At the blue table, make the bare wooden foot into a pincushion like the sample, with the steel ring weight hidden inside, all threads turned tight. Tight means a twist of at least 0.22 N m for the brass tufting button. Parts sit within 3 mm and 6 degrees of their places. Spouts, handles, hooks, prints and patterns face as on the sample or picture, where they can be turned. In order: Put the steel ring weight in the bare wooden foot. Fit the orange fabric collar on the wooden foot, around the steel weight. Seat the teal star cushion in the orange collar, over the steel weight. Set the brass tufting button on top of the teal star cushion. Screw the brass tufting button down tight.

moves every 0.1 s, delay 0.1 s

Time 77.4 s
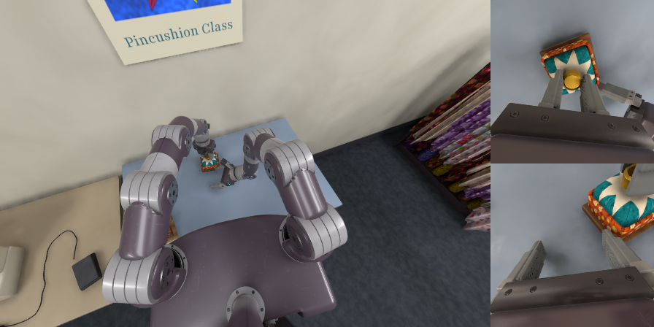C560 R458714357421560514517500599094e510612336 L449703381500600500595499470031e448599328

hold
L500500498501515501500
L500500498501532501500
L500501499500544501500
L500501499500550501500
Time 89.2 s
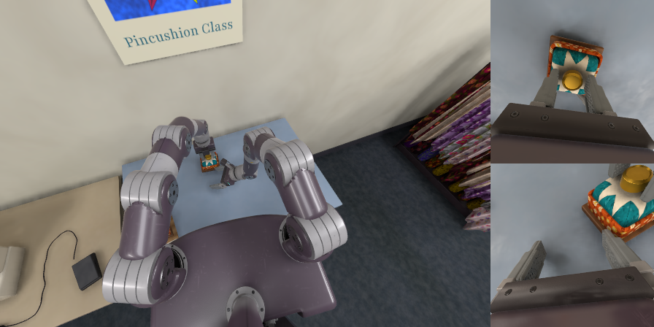C560 R458714357421560514517500599094e510612336 L449703381500600500592500540044e448599328

L500499499501449499500
L499499499500446500500
L500499499500446500500
L501499499500447500500
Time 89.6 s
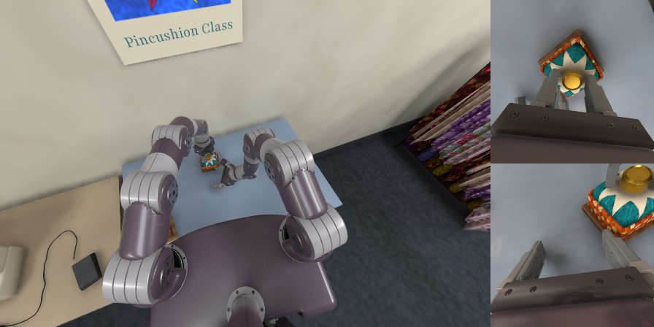C560 R458714357421560514517500599094e510612336 L449703381500600500537500593044e448599328

L500499499500447499500
L500500499500446499500
L500499499500446499500
L500499499500446500500
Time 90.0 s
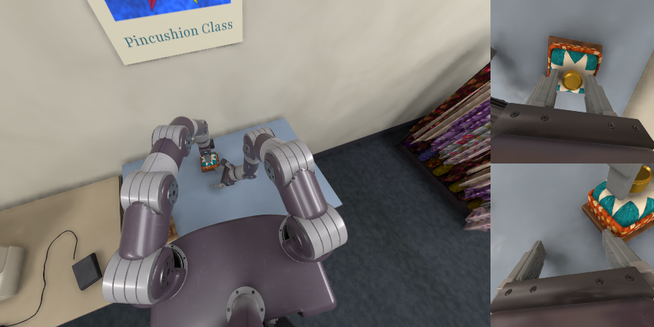C560 R458714357421560514517500599094e510612336 L449703381500600500459500591044e448599328

L500499499500446500500
L500499498500446499500
L500499498500446499500
L500499499500447499500
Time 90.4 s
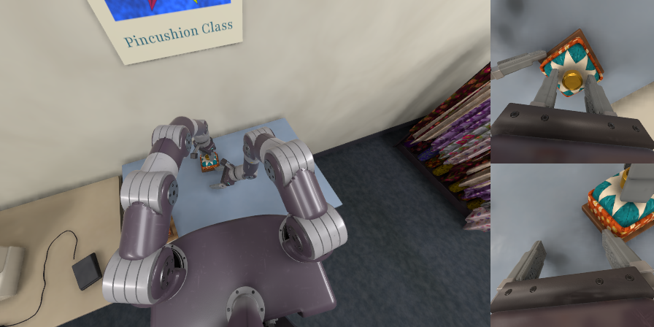C560 R458714357421560514517500599094e510612336 L449703381500600500406500533044e448599328

L500499499500447499500
L500499499500446499500
L500499499500446500500
L501499499500446500500
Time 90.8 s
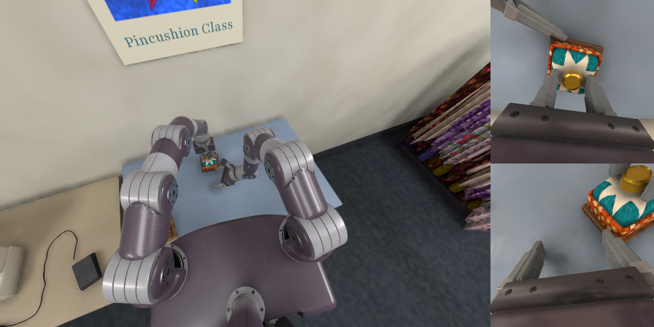C560 R458714357421560514517500599094e510612336 L449703381500600500411500455044e448599328

L501499499500447499500
L500499499500447499500
L499499499500446499500
L500499499500446499500
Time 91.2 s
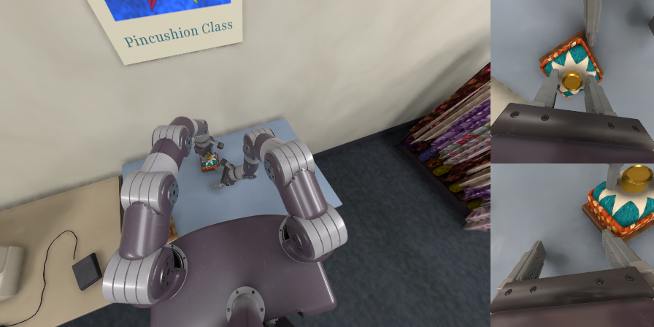C560 R458714357421560514517500599094e510612336 L449704381500600500480500402044e448599328

L500499499500446500500
L500499499500446500500
L501499499500446500500
L500499499500446499500
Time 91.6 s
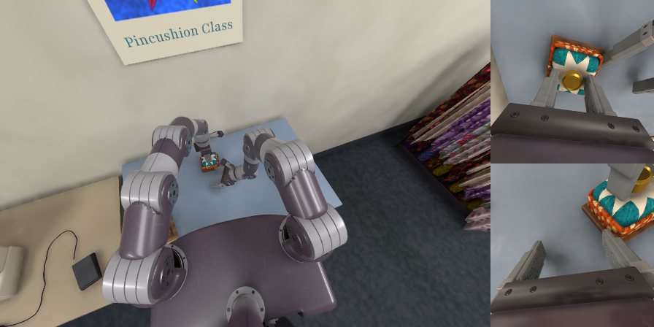C560 R458714357421560514517500599094e510612336 L449704381500600500549500413044e448600328

L500499499501448499500
L500499498501453500500
L500499498500462500500
L500499499500478500500
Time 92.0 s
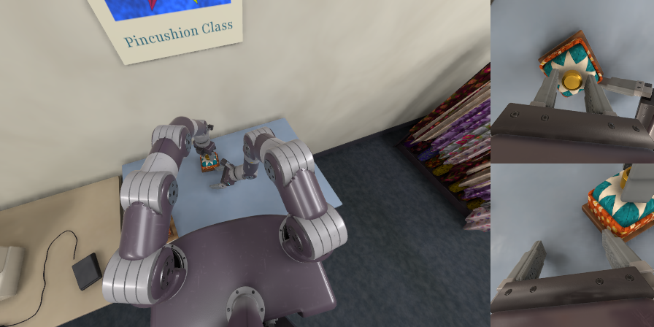C560 R458714357421560514517500599094e510612336 L449704381500600500593500464044e448599328

L500499499500492500500
hold
L500499499500500500460
L500499499500500500460
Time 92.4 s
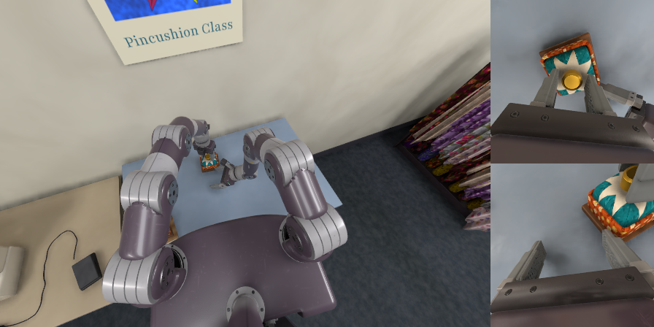C560 R458714357421560514517500599094e510612336 L449704381500600500596500471031e448599328

L500499499500500500468
hold
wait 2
L500500499500516500500
L500500499500533500500
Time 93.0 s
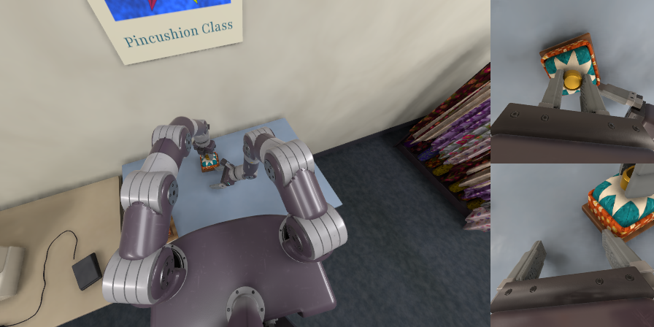C560 R458714357421560514517500599094e510612336 L449704381500600500593500462031e448599328

L500500499500545501500
L500500499500551501500
L500501499500554501500
L500501499501555501500
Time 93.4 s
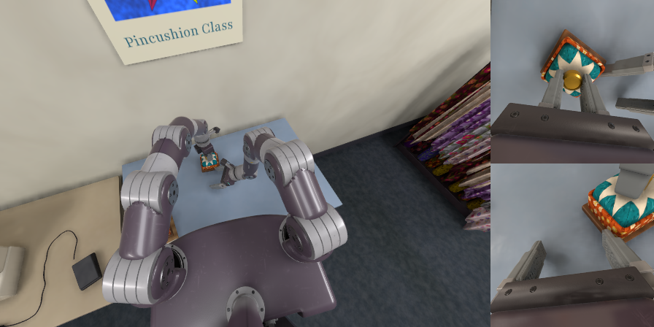C560 R458714357421560514517500599094e510612336 L449704381500600500544499410031e448600328

L500501499501555501500
L500501499501555501500
L500501499501554501500
L500501499501554501500
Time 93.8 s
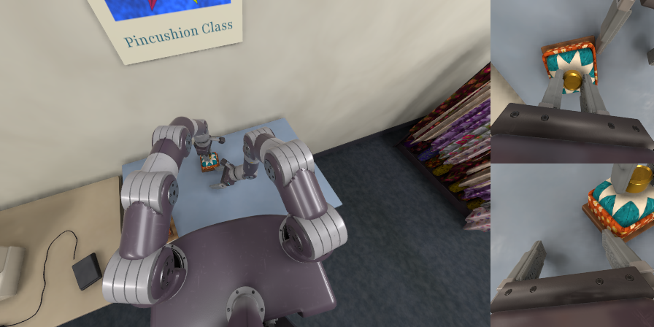C560 R458714357421560514517500599094e510612336 L449704381500600500456500410031e448600328

L500501499501555500500
L500501498500555500500
L500501498500555500500
L500501498500555500500
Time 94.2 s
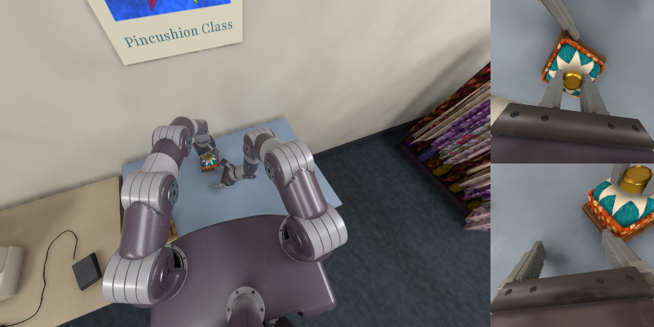C560 R458714357421560514517500599094e510612336 L449704381500600500408500461031e448600328

L500501498501555501500
L500501498501554501500
L500501498500554501500
L500501498500555501500
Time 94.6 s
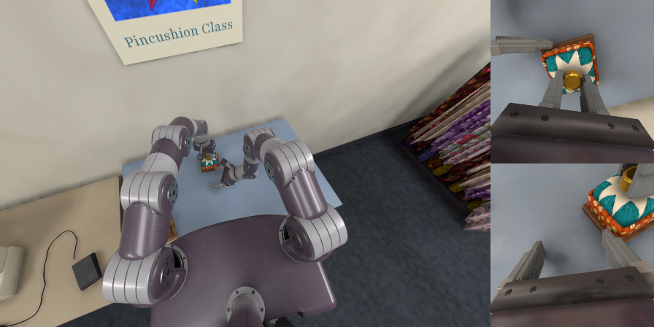C560 R458714357421560514517500599094e510612336 L449704381501600500413501549031e448599328

L500501498500555501500
L500501499500555502500
L500501499501555502500
L500501499501553501500
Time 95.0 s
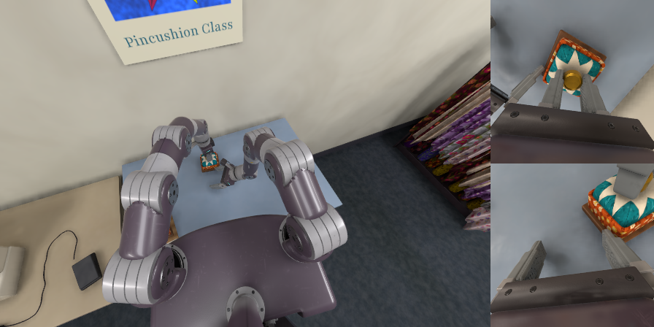C560 R458714357421560514517500599094e510612336 L449704381501600499467501594031e448600328

L500501499501547501500
L500501499501540501500
L500501499501529501500
L500501499501520500500
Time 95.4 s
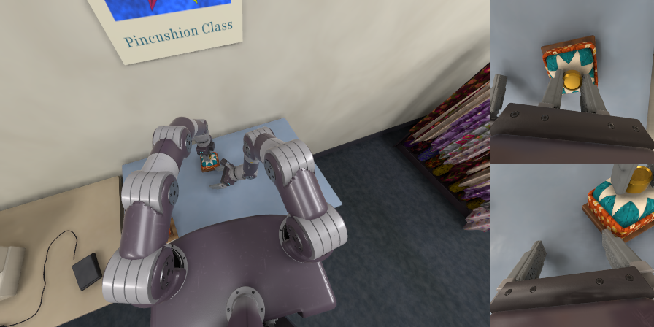C560 R458714357421560514517500599093e510612336 L449704381500600499524501597031e448600329

L499501498501516500500
L499501498501514500500
L499501498501511500500
R500499499500500500500 L500499499500496500500
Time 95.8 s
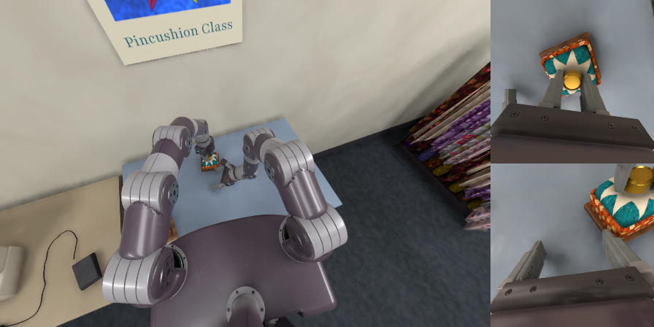C560 R457714357421560513516500599093e509612336 L449704381500600500542500591031e448600329

hold
hold
hold
R500499499 L500499499
L500499499501500500520
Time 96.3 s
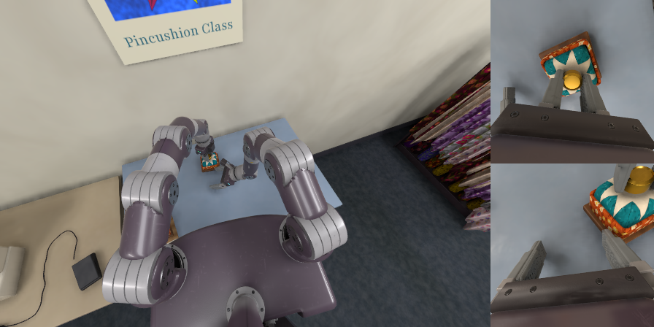C560 R458713357421560513517500599094e510612336 L449704381500600499536501593031e448600328

hold
hold
hold
L500498499
hold
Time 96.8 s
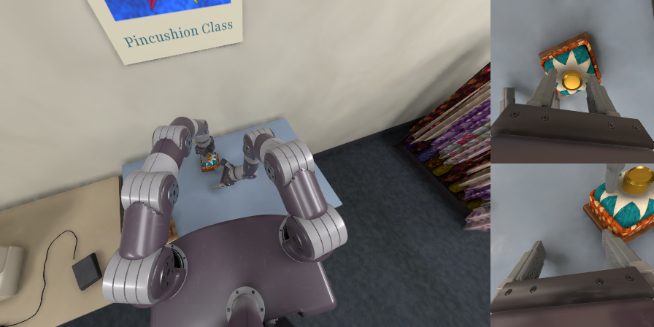C560 R457714357421560513517500599094e510612336 L449704381500600500536500593051e448600328

hold
hold
R507491495 L500486498
R513482490 L498472495
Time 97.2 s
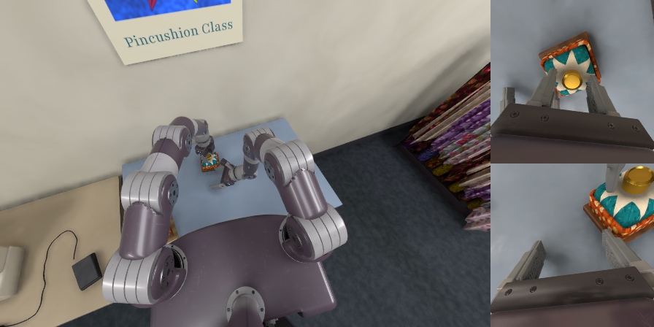C560 R459712356421560513517500599094e510610336 L449702381500600500536500593051e448597328

R517476487 L492467482
R519473485 L485471467
R520472485 L480476459
R519473486 L479481457
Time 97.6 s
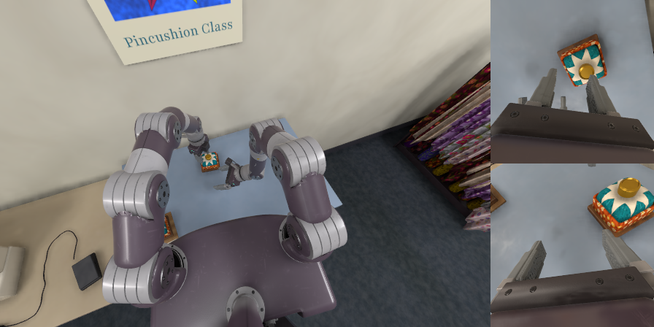C560 R468700350421560514517500599094e515598336 L442688368500600501536499593051e445579322

R516477488 L482486464
R512482490 L487491475
R507490494 L494495486
hold
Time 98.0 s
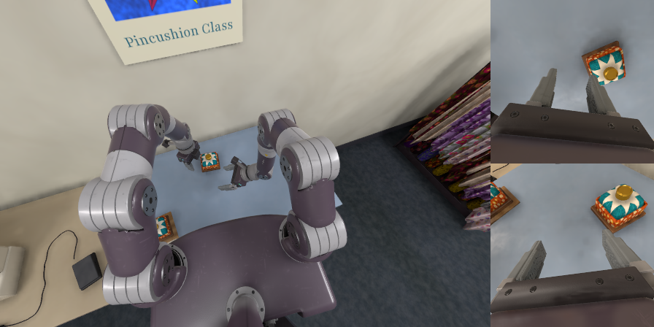C559 R472694347421560514517500599094e520591335 L438685359500600500536499593051e441571317

hold
hold
hold
hold
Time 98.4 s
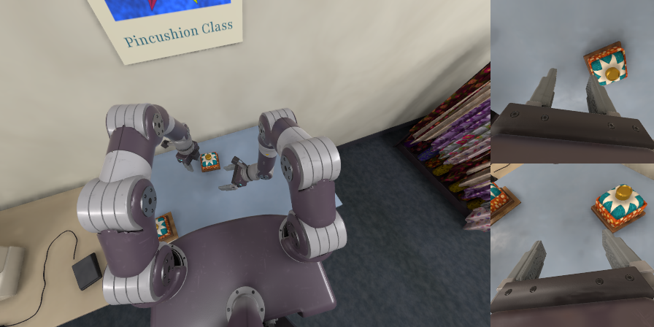C560 R472694347421560513517500599094e520591334 L438685359500600500536500593051e441571317

hold
hold
hold
hold
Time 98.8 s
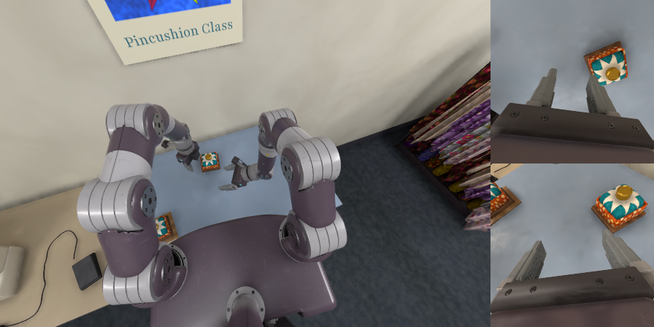C560 R472694347421560513517500599094e520591334 L438685359500600500536500593051e441571317

hold
hold
hold
hold
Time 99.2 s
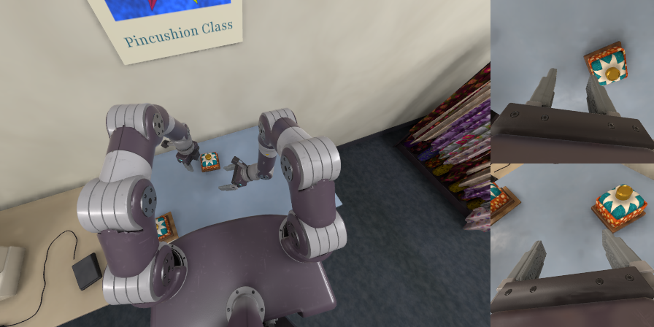C560 R472694347421560513517500599094e520591334 L438685359500600500536500593051e441571317

done
